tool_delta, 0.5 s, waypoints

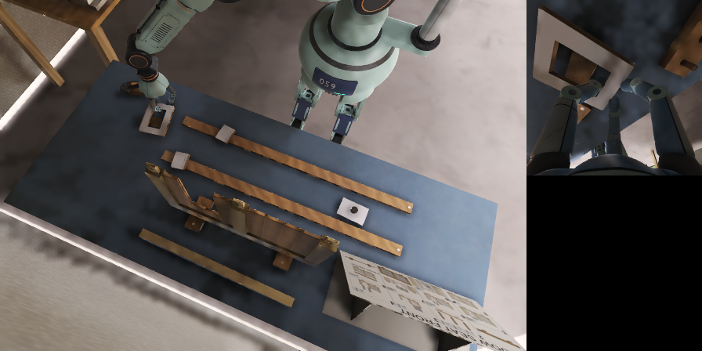R -331 981 678, -1 100 -1, 23 1 97, 25, tips 0 -23 151, 17 9 147, -17 9 146. Base. Camera 1026, 3 92 38, 100 -3 0

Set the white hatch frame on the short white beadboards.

R460449427495520437485t500509497i500494499m500494499 B500500500
